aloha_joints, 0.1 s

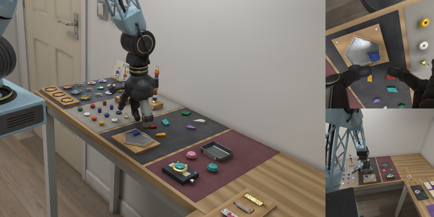R joints 58 19 24 137 -21 22 -79, 430 -269 43, 8 -5 -100, 47 88 -1, 35, tips 0 -31 158, 30 124 157, 0 28 160, -30 122 160. Torso joints 453. Base. Camera -342 -931 539, 74 55 -39, 63 -77 9
[1.009, 0.332, 0.420, 2.385, -0.361, 0.380, -1.370, 0.23, 0.000, -0.031, 0.158, 0.030, 0.124, 0.157, 0.000, 0.028, 0.160, -0.030, 0.122, 0.160, 0.453, 0.000, 0.000, 0.000]

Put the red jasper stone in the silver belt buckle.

[0.869, 0.308, 0.290, 2.413, -0.329, 0.261, -1.065, 0.23, 0.000, -0.031, 0.158, 0.030, 0.124, 0.158, 0.000, 0.028, 0.160, -0.030, 0.125, 0.157, 0.453, 0.000, 0.000, 0.000]
